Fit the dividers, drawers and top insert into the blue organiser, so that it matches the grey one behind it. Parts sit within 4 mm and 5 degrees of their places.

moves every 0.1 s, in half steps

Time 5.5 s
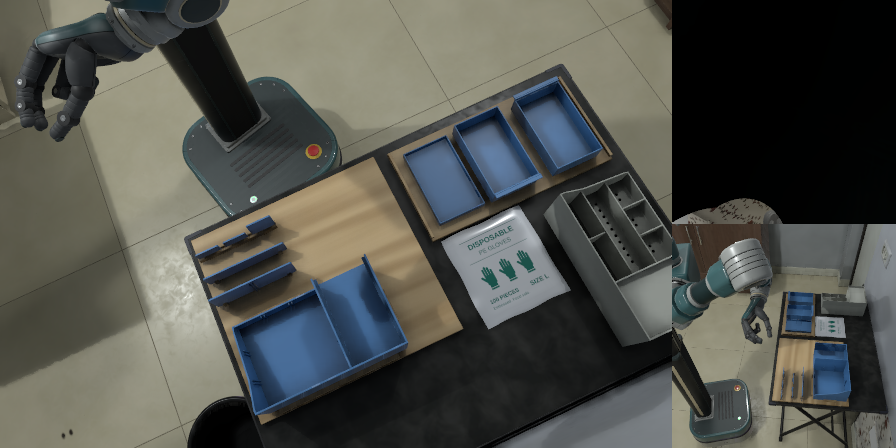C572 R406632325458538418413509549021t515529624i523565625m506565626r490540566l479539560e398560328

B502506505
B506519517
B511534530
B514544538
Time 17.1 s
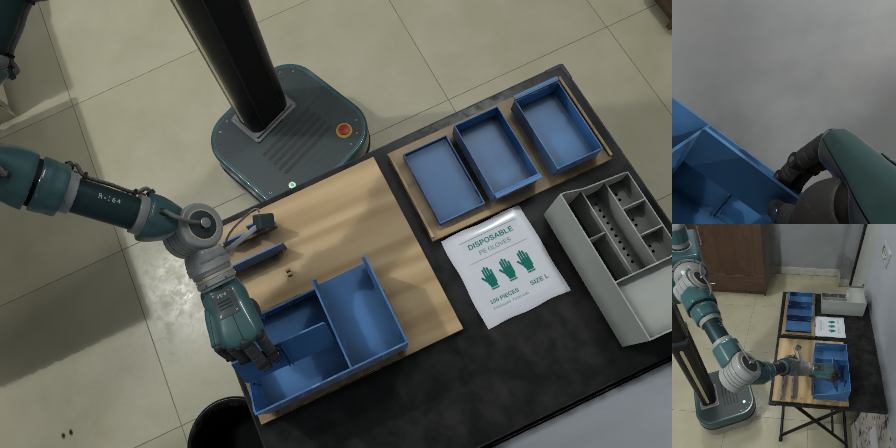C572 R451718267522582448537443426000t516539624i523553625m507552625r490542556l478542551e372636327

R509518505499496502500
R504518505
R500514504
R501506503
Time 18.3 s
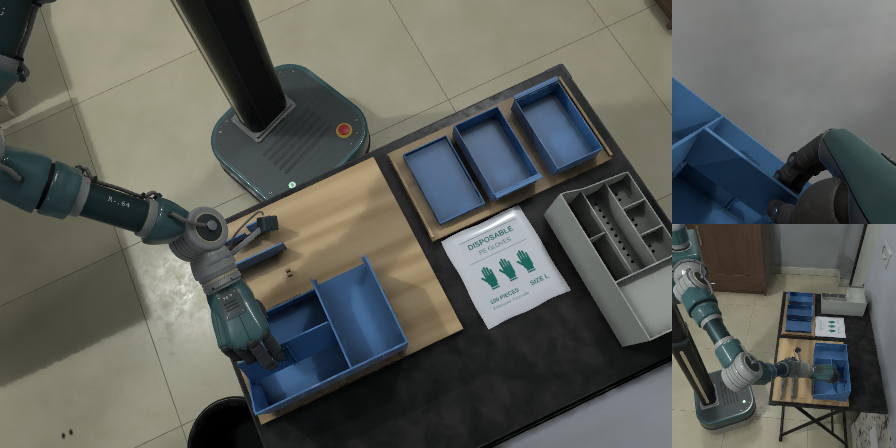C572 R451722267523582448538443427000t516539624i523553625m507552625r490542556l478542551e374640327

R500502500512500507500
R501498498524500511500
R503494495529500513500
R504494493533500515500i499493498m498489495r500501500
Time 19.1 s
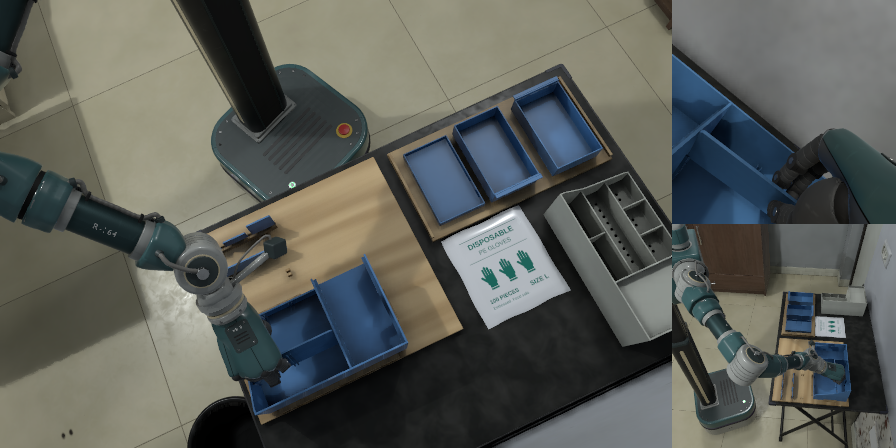C572 R453722265508598480545479413000t515539624i524552625m504551625r490543556l478542551e377631323

R505500491513502505500
R504502493510502503500
R504500497504500502500m498490494
R502498501
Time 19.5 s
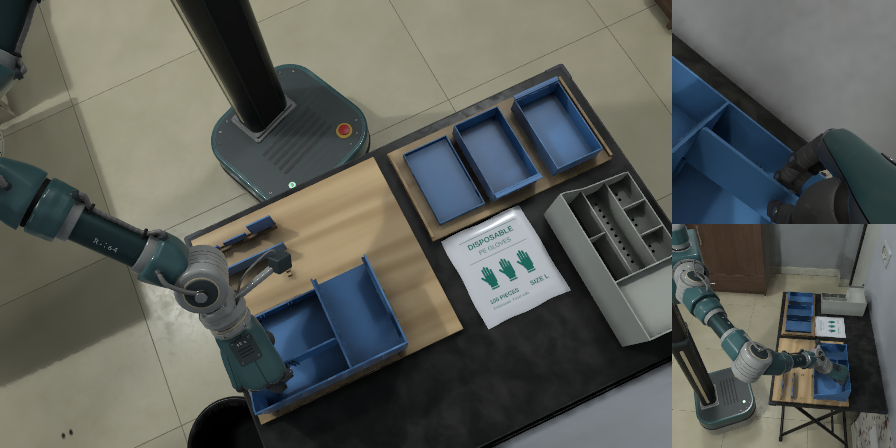C572 R453723263505599489545488411000t516539624i523553625m508551625r490543556l478542551e380630322

hold
hold
R501508503
R501520503
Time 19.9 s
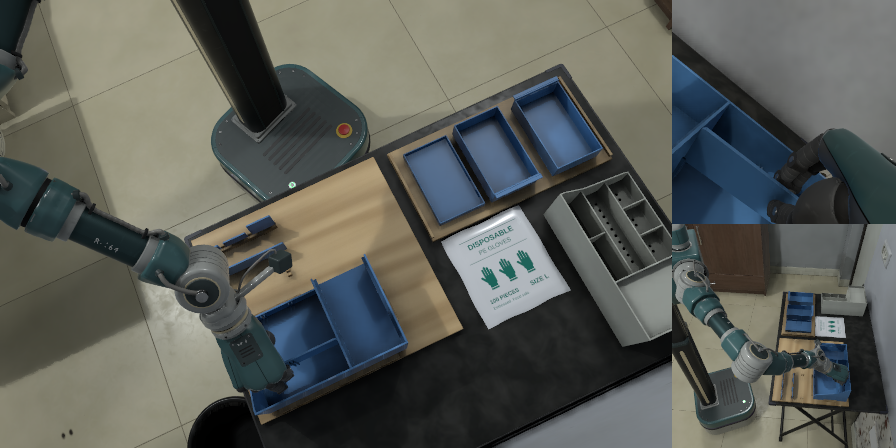C572 R453724263504599489545488411000t516539624i523553625m508551625r490543556l478542551e380630322

R501528503501500503500
R499530502
R501530503
R501528503
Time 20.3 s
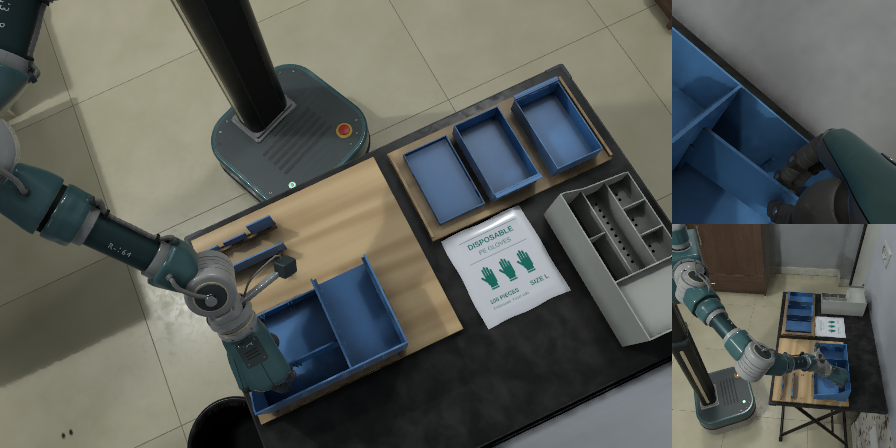C572 R453729263503599489545489411000t516539624i523552625m508551625r490543556l478542551e384634321

R501526503
R501520503499502502500
R501512503
R499502502500500500500
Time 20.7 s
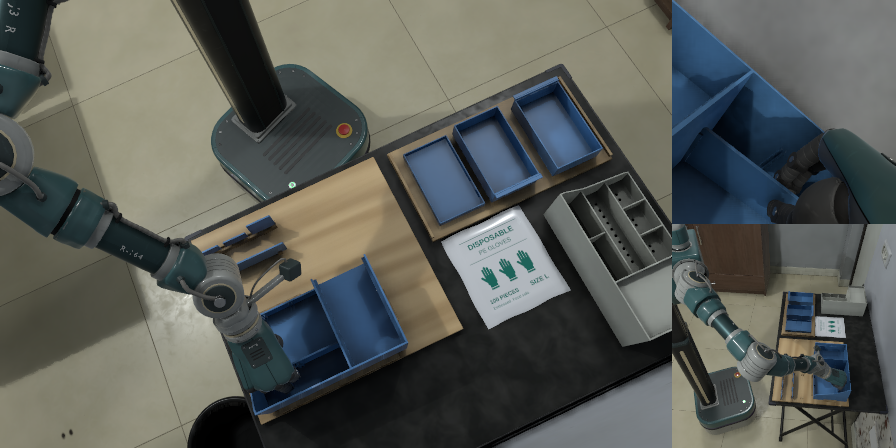C572 R454735263502599489545489411000t516539624i523552625m508551625r490543556l478542551e386637321

hold
hold
R499498502t501514495i500496499m498492496
R499496502t500505499i500499500m499497499
Rt500499500i500501500m500501500
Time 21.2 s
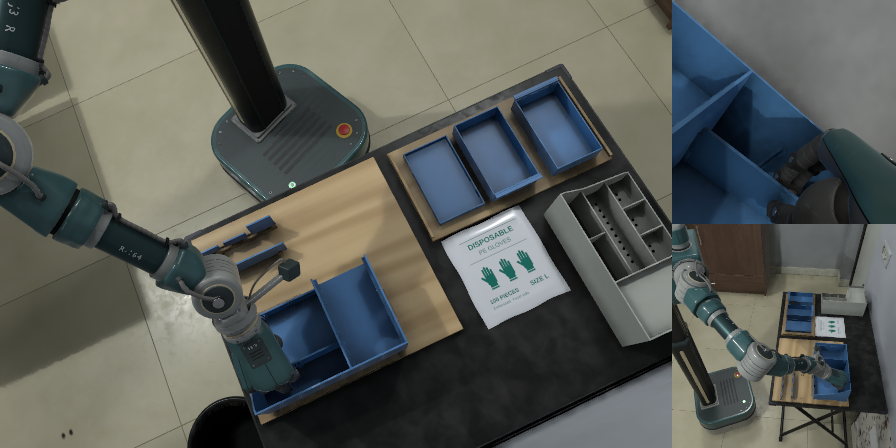C572 R453735263503599490545490411000t516538624i524553625m507552626r490543556l478542551e386637321

R501496503t500499500
Rt500498499i500502499m501502499
R501496503t500498500i500503500m500502500
Rt500495500i500506500m500507500r500499501l500499501
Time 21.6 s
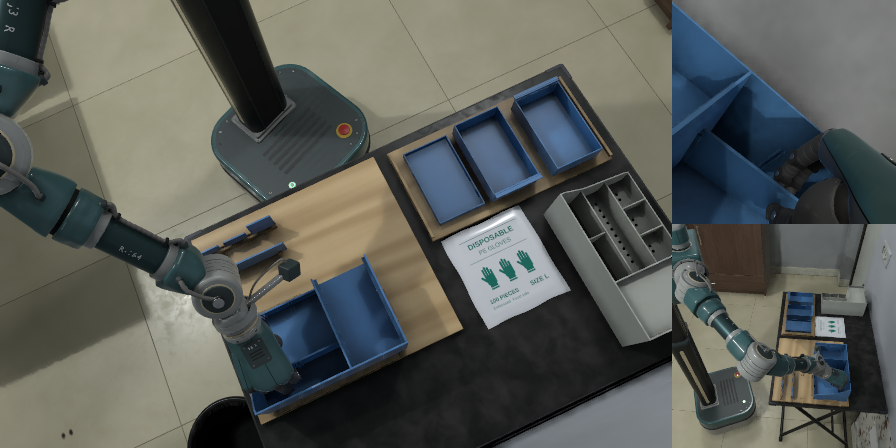C572 R454734262503599490545489411005t516536624i523556625m508554625r490543556l478542551e385637321

Rt500495500i500506501m499508500r500500503l500499504
Rt499497500r500499504l500499503
R501496503r500497504l501499505
R501480503i500501500r500497504l501499504
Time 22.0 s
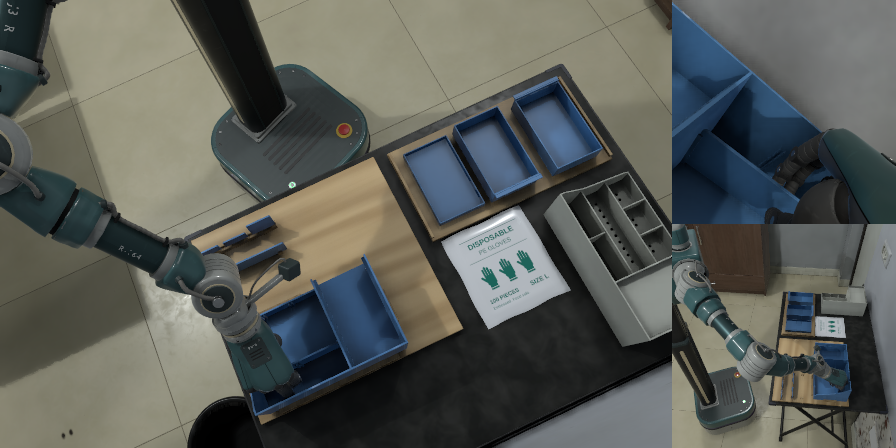C572 R454734263503599490545490411014t515532624i523561625m507561625r490540561l478540556e385637321

R498462504m499502501r500498504l501499504
R496444507
R494436520497500501500r500500502
R483444543492500498500l500500501e455470512
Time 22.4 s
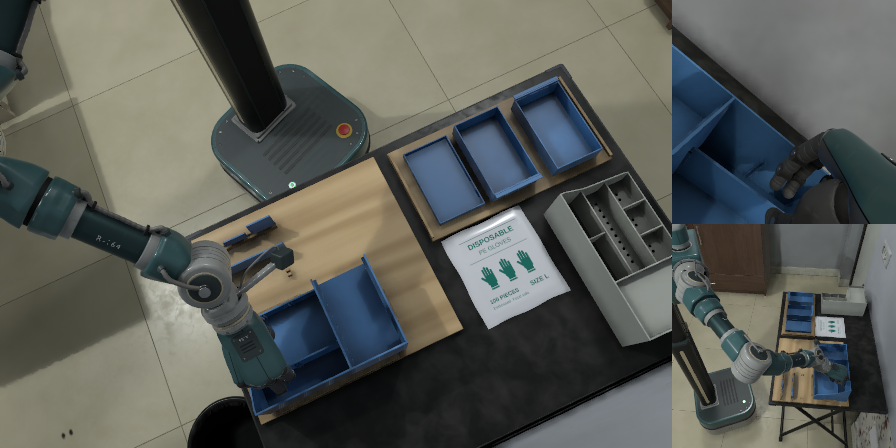C572 R453722265503599488545488411015t515532624i523561625m506563626r490539564l479539559e380631322

R472460569487502495500m500499499r500501501e443476522
R462468587480502494500r500501501e440480527
R460472595479500493500r500501501
R460480599480500494500
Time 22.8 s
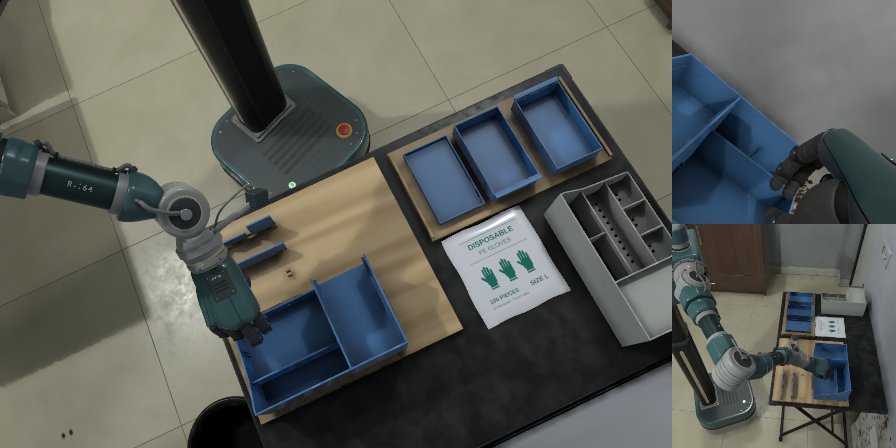C572 R445715283507596474543473414015t515532624i523561625m506561625r490540566l478539560e367626327

R461492602485502494500
R460514599488504496500
R464534592493504496500
R471548575498502499500
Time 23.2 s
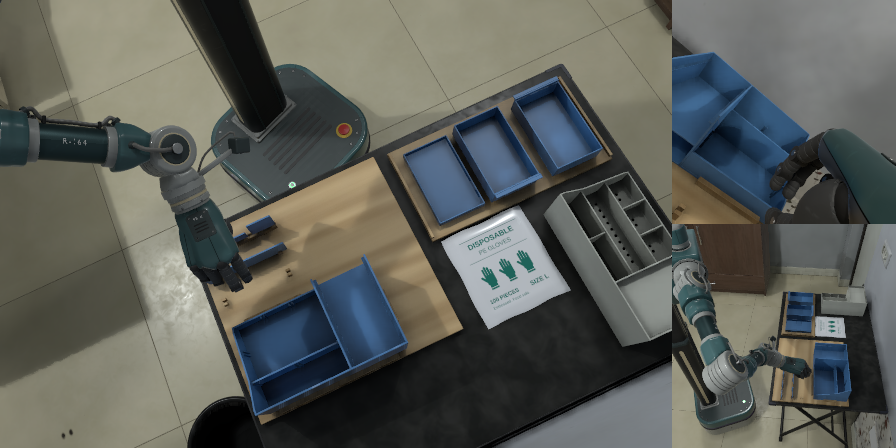C572 R437719302509594467540466415015t515532624i523561625m506561625r490540566l478539560e362626331

R479552557504502502500
R486546538
R490532522504502502500
R496516512
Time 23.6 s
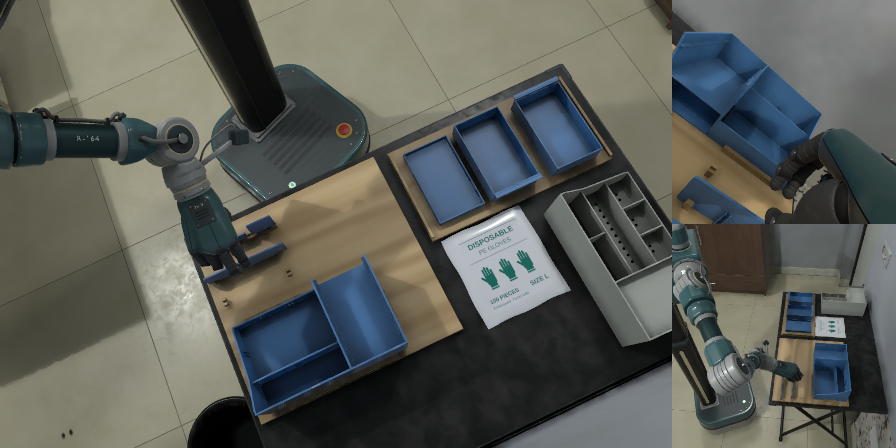C572 R434728309507595469540469414015t515532624i523561625m506561625r490540566l478539560e364631330

hold
hold
hold
R499504502506500501500
R500510500511498501500
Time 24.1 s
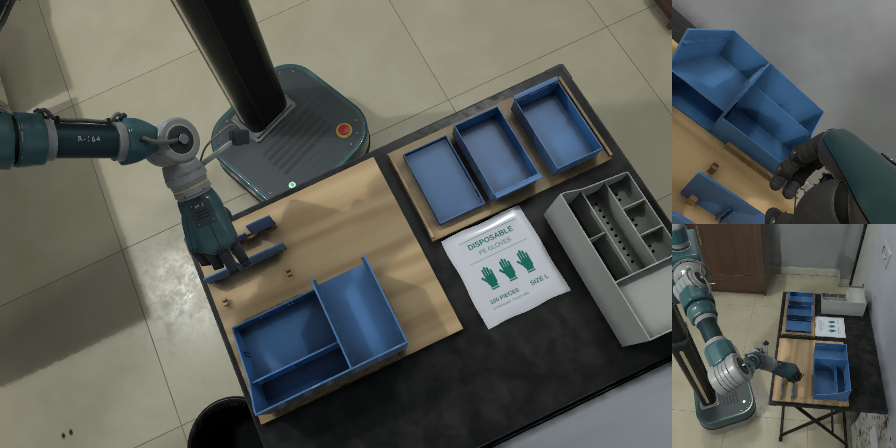C572 R434729309507595471540470413015t515532624i523561625m506561625r490540566l478539560e365632330

R501516498517498502500
R501522498521500502500
R501530498520500504500
R500534500517498502500t500502500i500498500m500498500
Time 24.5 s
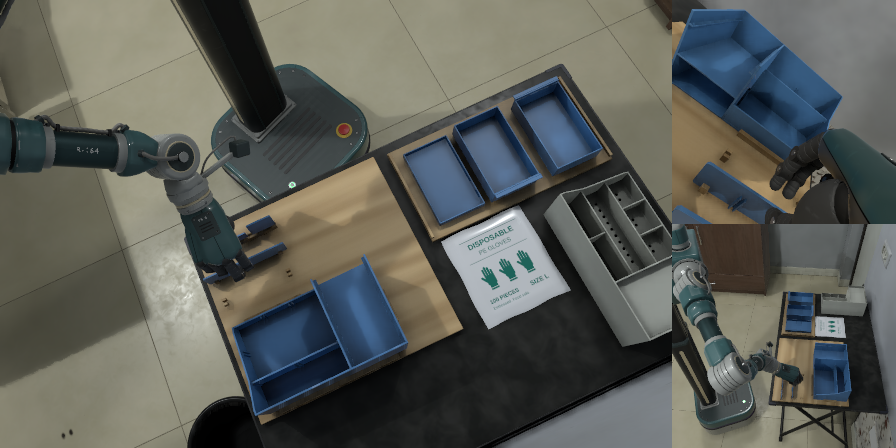C572 R434734309505599484541484410015t515532624i523561625m506561625r490540566l478539560e365631330

R501532503511498501500t500504500i500495500m500496500
R500528504t500504500e515510492
R501516503t500504500i500495500m501496500
Rt500504500i500495500m501496500
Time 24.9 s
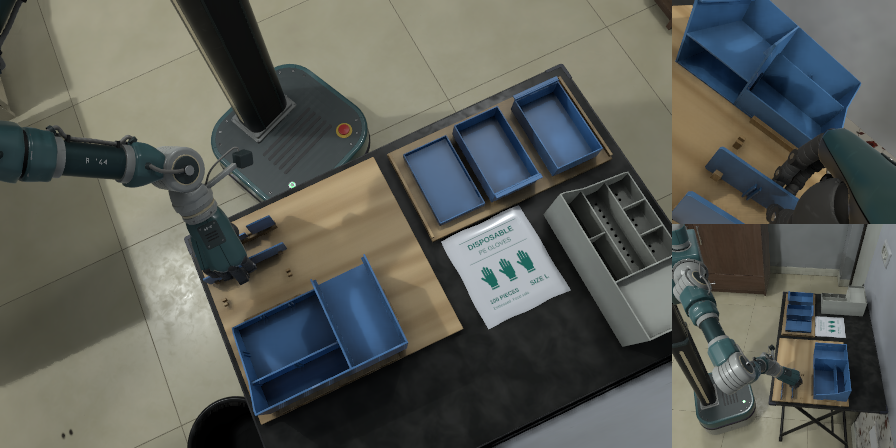C572 R434740309505599489542489410007t515535624i523557625m506558625r490540566l478539560e368633329

Rt500504500i500495500m500496500
Rt500504500i500495500m500496500
Rt500501500i500499500
Rt501506498i499496498m500498499r500500499l501500499
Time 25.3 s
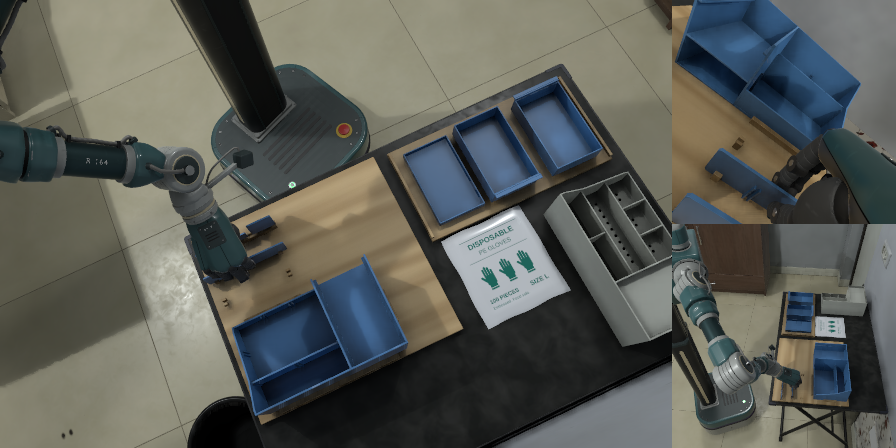C572 R434740309505599489542488410000t515538625i524553626m507553625r490540566l478539560e368633329

Rt501513495i498493497m499496497r500500497l501500497
Rt502518493i498491496m499494496
R501496503t502516494r500500497l501500497
R501484503t502516494i498490496m499493497r500500497l501500497
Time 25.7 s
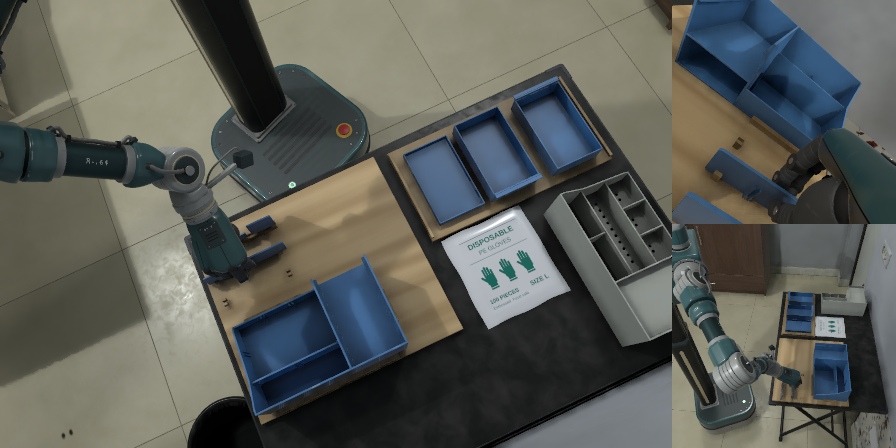C572 R434740309504599489542488410000t515540624i524553626m506553624r490540563l479539557e368633329

R499470502
R502460501496500498500r500500497l500500498
R505452498490500497500r500501497l500500498
R513440493485500494500
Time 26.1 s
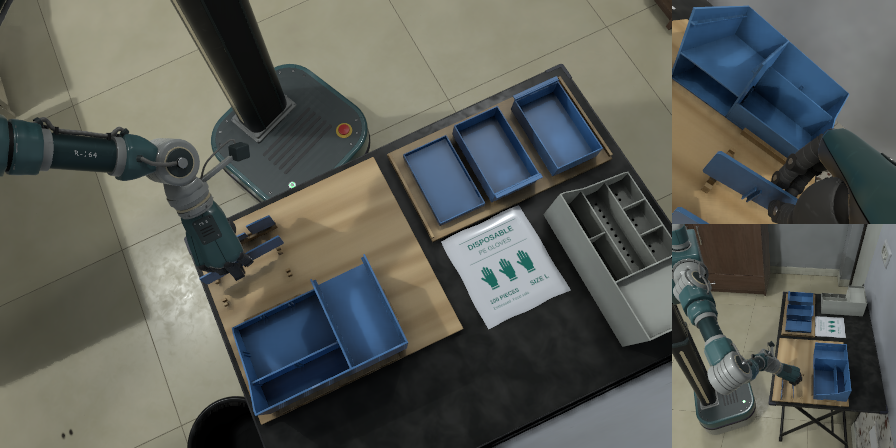C572 R434732309506599486541485410000t515540624i525552625m505553625r490540559l479539554e364629330

R520436484480500491500
R528452461473500488500r500501498l500501499
R536472438469500486500
R538494425469502486500
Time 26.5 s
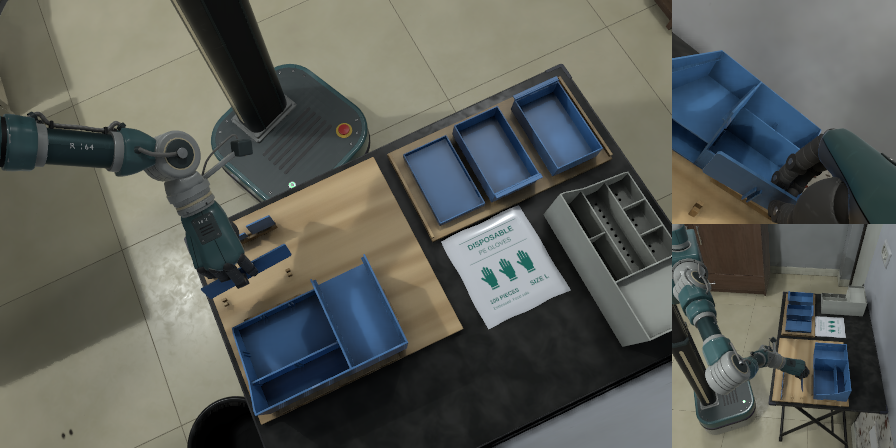C572 R440722300514594468539465415000t515539624i525552625m505553625r490541557l479540552e364629330

R537506422471502487500r499501499l500501499
R533508431474500488500e540532485
R528506444478500490500
R520504459483500493500
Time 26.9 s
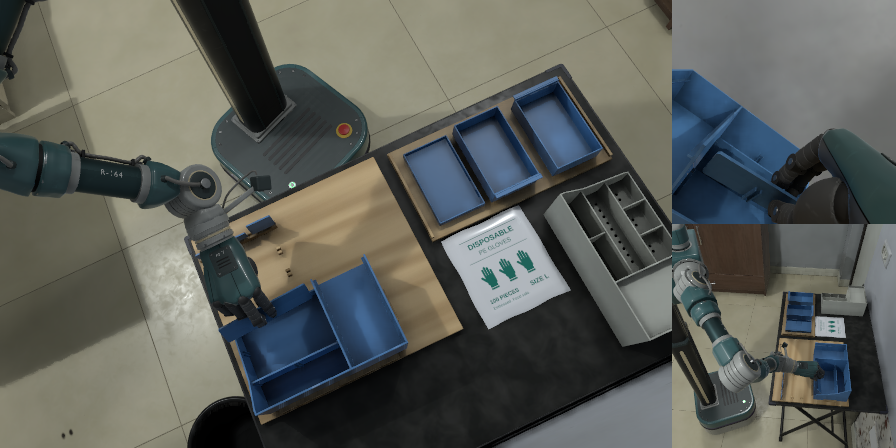C572 R448723283521585451535447423000t515540624i525552625m505553625r490542556l478541551e372636327

R512504474490500497500
R506500489494500499500
R503498499
hold
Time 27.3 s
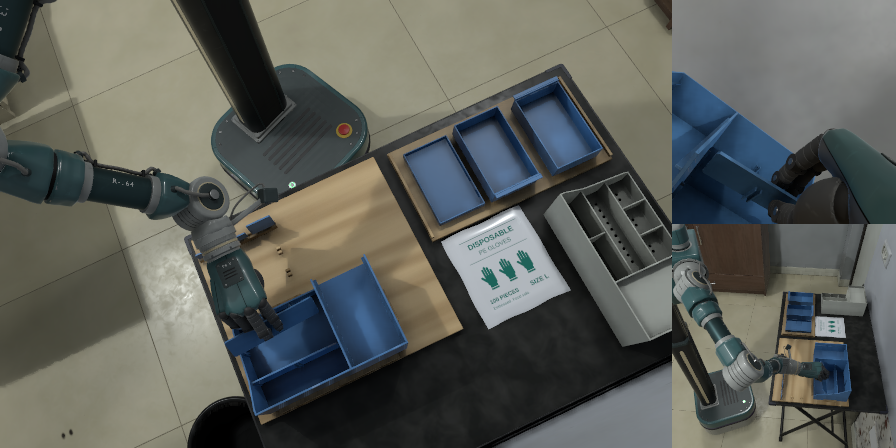C572 R450724279522582447534443426000t515539624i525552625m505553625r490542556l478541551e375638326

hold
hold
R505502503503504499500
R510508503504506500500
R512512504504508500500
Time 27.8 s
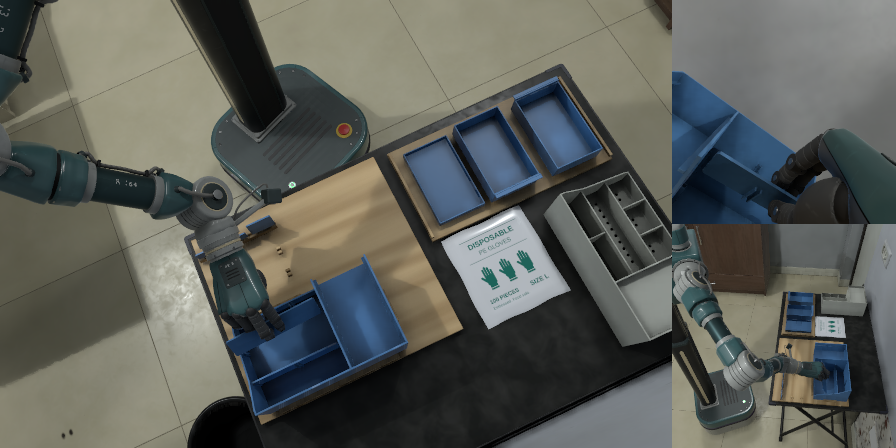C572 R450724279522582448533443424000t515539624i525552625m505553625r490542556l478541551e376639326

R511514506504506500500
R506516506
R501516503500502500500
R499516502
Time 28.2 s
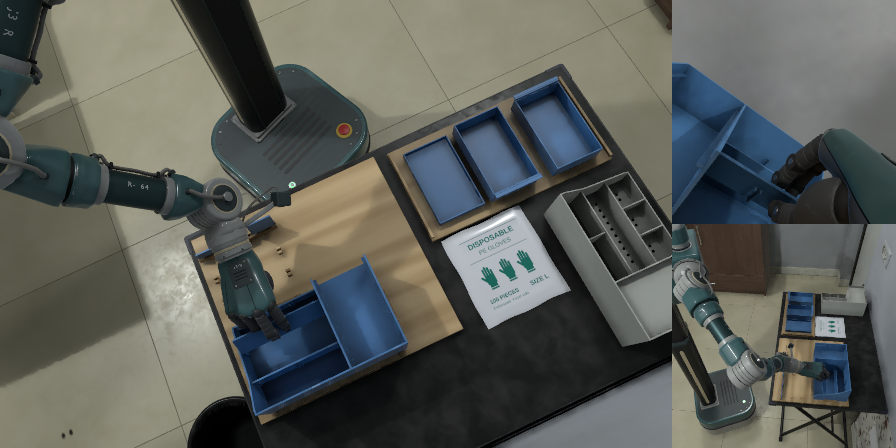C572 R452728280520584449530445422000t515540624i525552625m505553625r490542556l478541551e378642326

R499512502
hold
R500500504
hold
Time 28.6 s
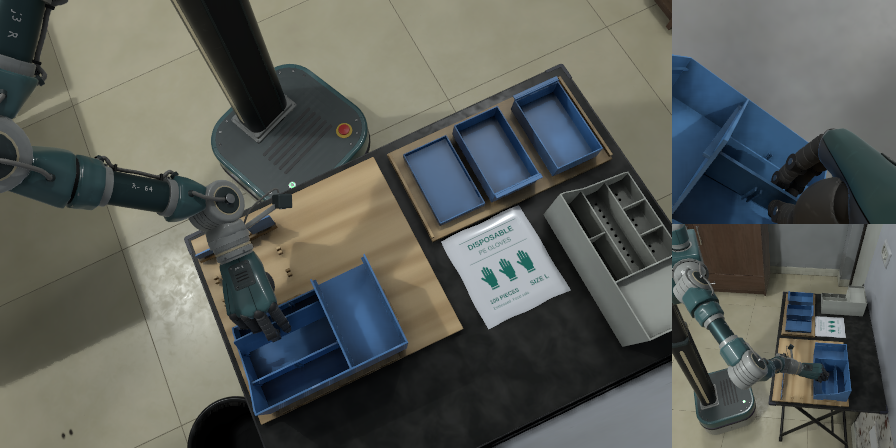C572 R452730280520584449530445422000t515540624i525552625m505553625r490542556l478541551e379643326

hold
R501500503
R501502503i496490496r500501499l500501500
R501504503
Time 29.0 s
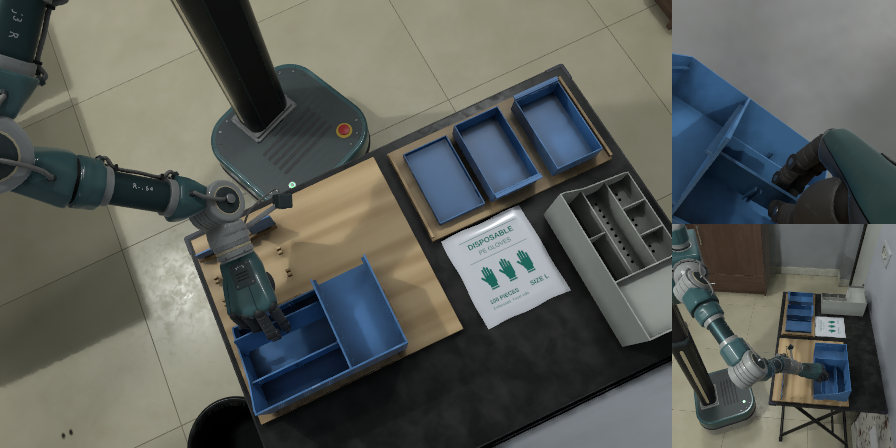C572 R452730280520584449530445422000t515540624i524552625m505553625r490542556l478541551e379643326

R501504503501500503500
R500500500512500507500
R501498498524500511500
R503498495531500514500
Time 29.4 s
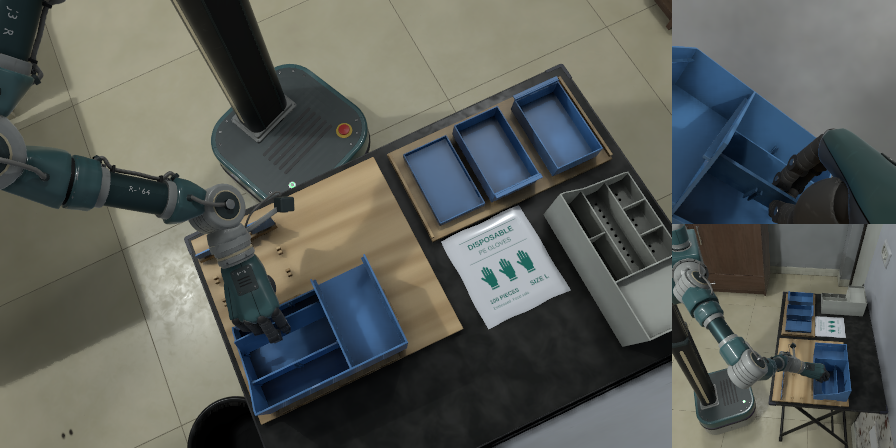C572 R452731280516589456532454417000t514540624i522552625m505553625r490543556l478542551e379641325

R503498495534500516500
R504498493534500516500e507470488
R502500492531500514500e511474488
R503500490526500512500e512482491
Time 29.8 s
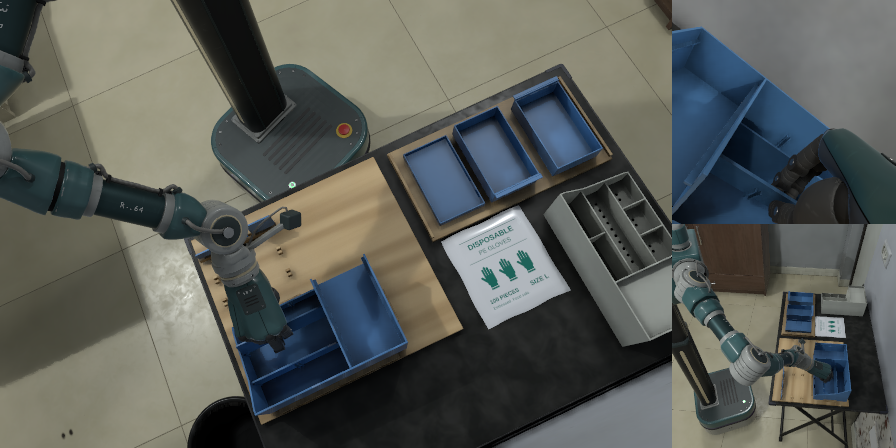C572 R453731278505598481536481409000t514540624i522552625m505553625r490543556l478542551e380635323

R504500493519500508500e511488492
R503500495513500505500
R503500495507500504500
R502500496504500502500
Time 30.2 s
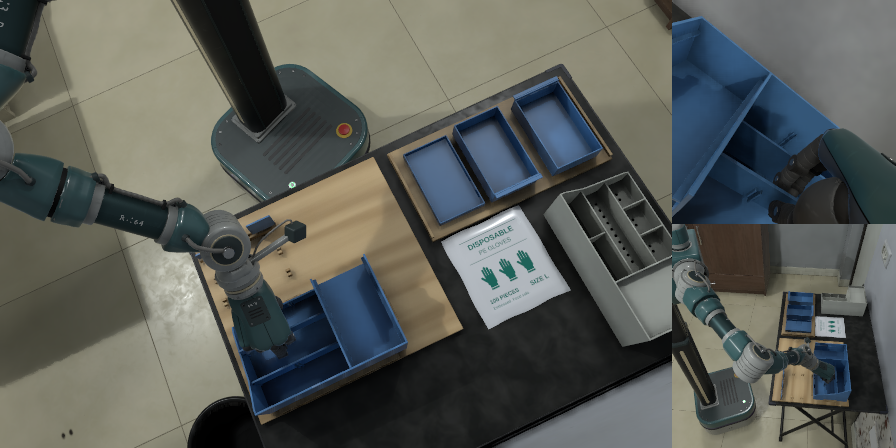C572 R453732277501599490537490407000t514539624i522552625m505553625r490543556l478542551e382633322

hold
Ri499491496
hold
R501500503
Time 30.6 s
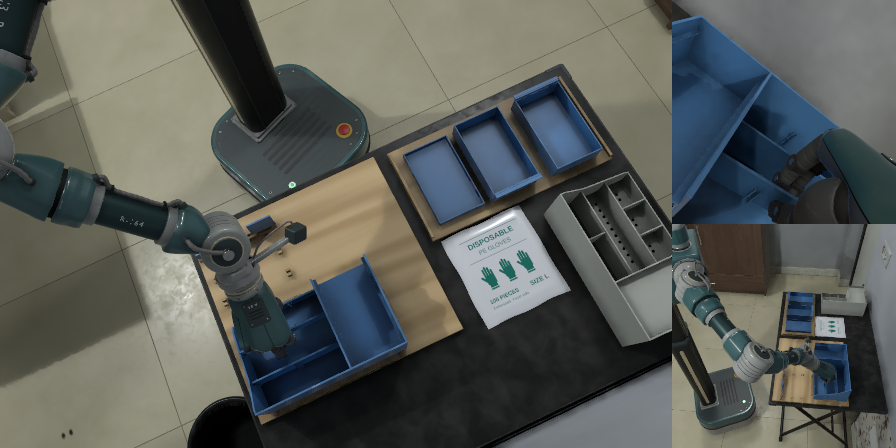C572 R453732277501600491537491407000t515539624i523552625m505553625r490543556l478542551e382633322

R501508503498500499500
R501518503
R500524504499500497500
R498524504497500496500
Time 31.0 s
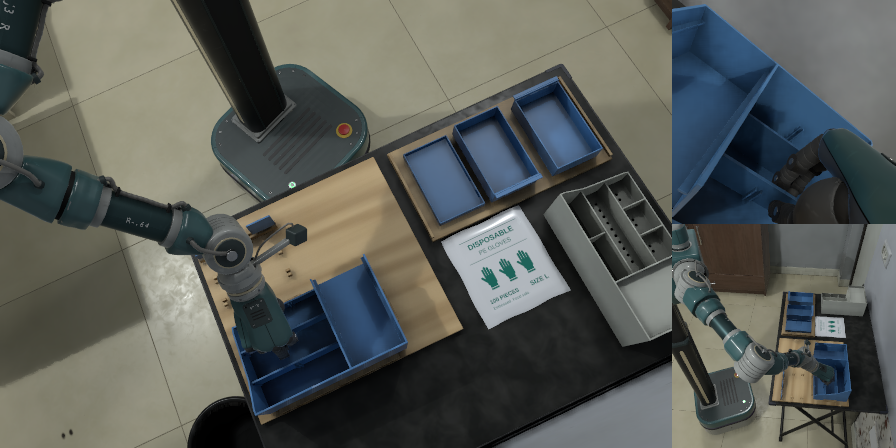C572 R453736277502599490536490407000t515539624i523552625m505553625r490543556l478542551e383635322

R498522504497500496500
R498518504
R501510503
hold
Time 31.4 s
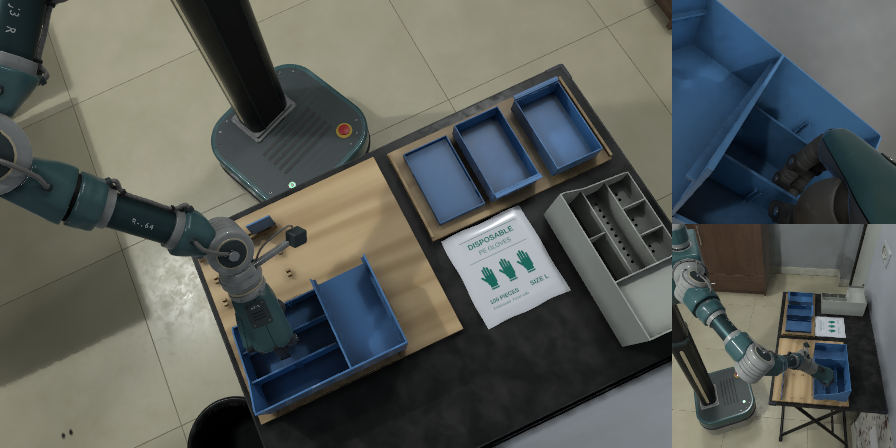C572 R453739277504599489536489408000t514539624i523552625m505553625r490543556l478542551e384638322

hold
R499500502t501508497i499495498m500496498
R499498502t501500500i500499500m500499500
R501496503t500499500i500501500m500501500
Rt500499500i500502500m500502500
Rt500499500i500503500m500503500
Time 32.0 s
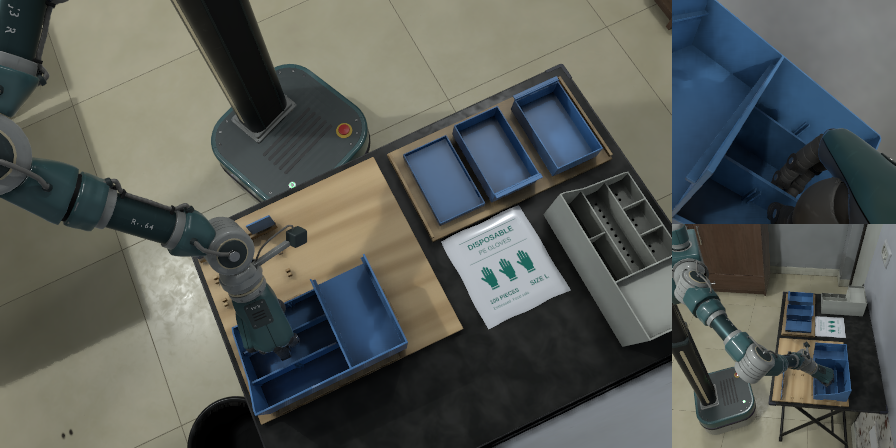C572 R453739277504599489536489408002t514537624i524553625m505554625r490543556l478542551e384638322

Rt500498500i500503500m500503500
Rt500494500i500508500m500506500r500499504l501498502
R499498502l500499503
Rt501497500m501504500r500498507l501498505
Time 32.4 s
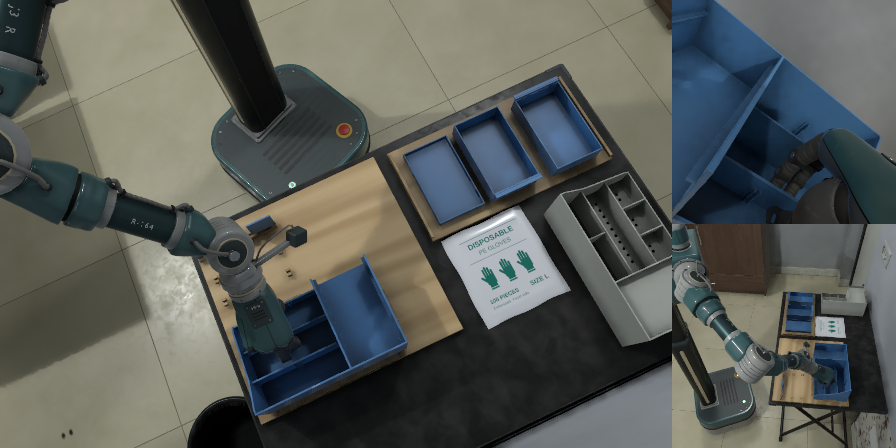C572 R453739277504599489536489408010t514533624i524559625m505559625r490542558l478541552e384638322

Rl500499503
R501488503r500501503l500500502
R500470504r500500502l500500502
R497452510496500498500r500500502
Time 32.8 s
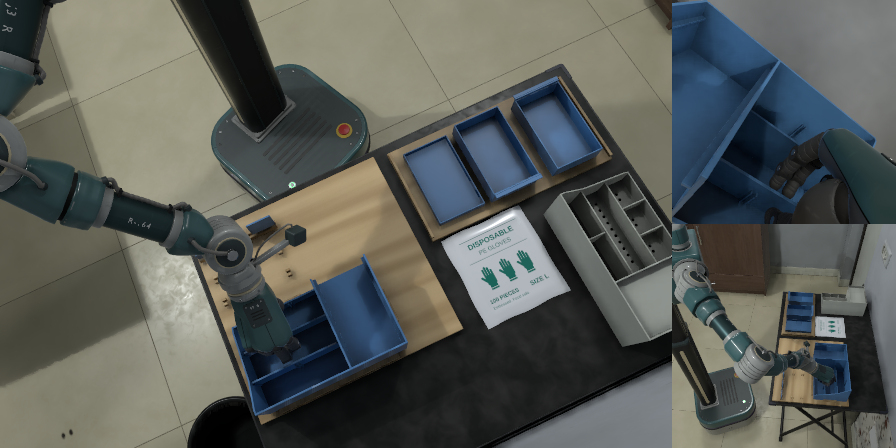C572 R453736277504599489536489408015t515532624i524562625m506562625r490542563l478540557e383636322

R495440522493500496500r500499503
R489446546487500495500l501500501e463476510
R482468576480500494500l501500501e466490513
R476486599477500492500e469502515
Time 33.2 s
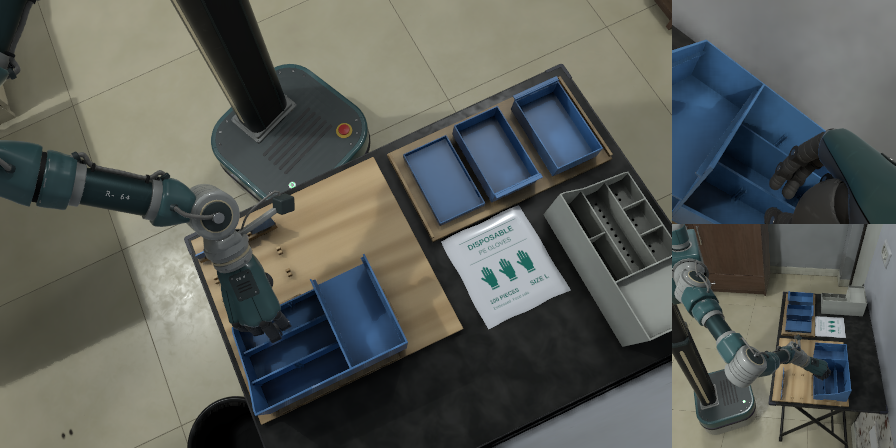C572 R451726286507598480536479409015t515532624i524562625m506562625r490541566l479540558e375632324

R473492608480500491500l500500501
R474494611486498492500l500499501
R474496611
R477500606
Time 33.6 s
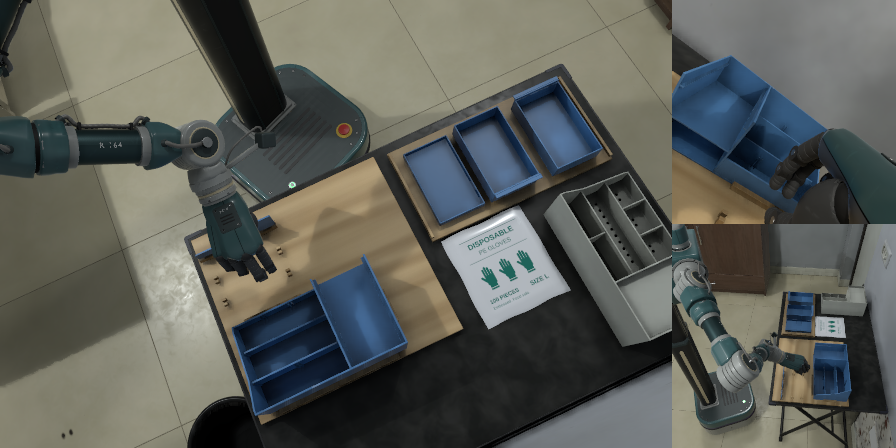C572 R445724308512594469535467412015t515532624i524562625m506562625r490540566l478539559e370634327

R478502595503500499500
R483502575504500500500
R488502552504500502500
R494502533504500502500
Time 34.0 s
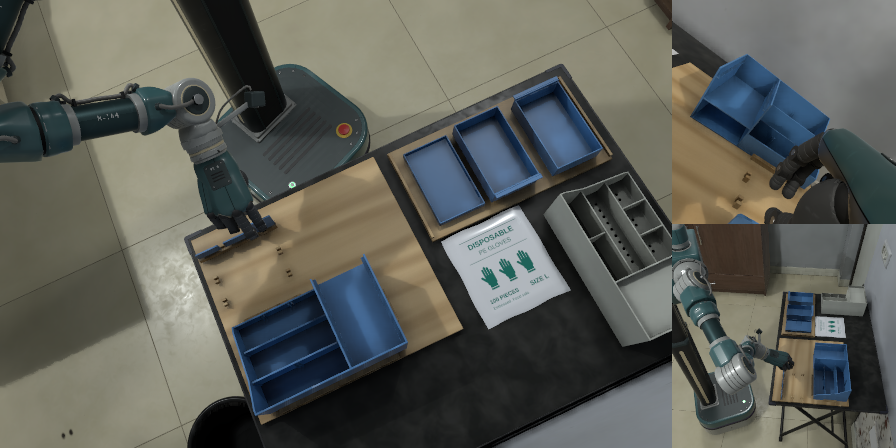C572 R442724324512595471535469412015t515532624i524562625m506562625r490540566l478539559e369637329

hold
hold
hold
R499504502505498498500
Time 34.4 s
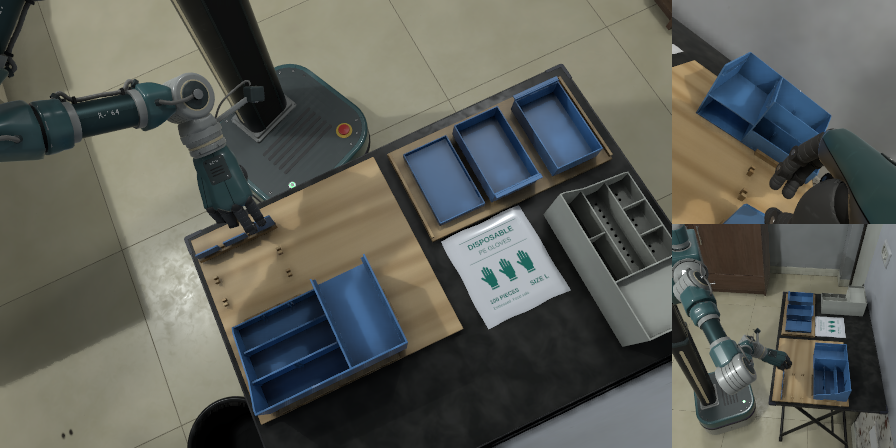C572 R441725326511595472535470411015t515532624i524562625m506562625r490540566l478539559e369638329

R499510502512496495500
R498516499517494493500
R499520497521494491500
R499522497523494492500
